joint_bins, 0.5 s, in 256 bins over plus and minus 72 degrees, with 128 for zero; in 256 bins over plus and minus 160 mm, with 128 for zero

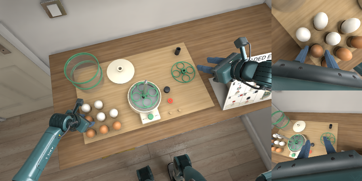R joints 118 61 -102 119 -102 58 43, 518 -198 1158, 67 26 -69, 36 -93 0, 44. L joints 103 62 -123 93 -78 55 -25, 501 338 912, 17 -20 -97, -77 -64 0, 55. Torso joints 422. Base. Camera 293 134 1682, 35 -8 -93, -28 -96 -2

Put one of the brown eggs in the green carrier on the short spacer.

128 128 128 128 128 128 128 103 127 128 128 127 128 127 128 119 128 128 128 128
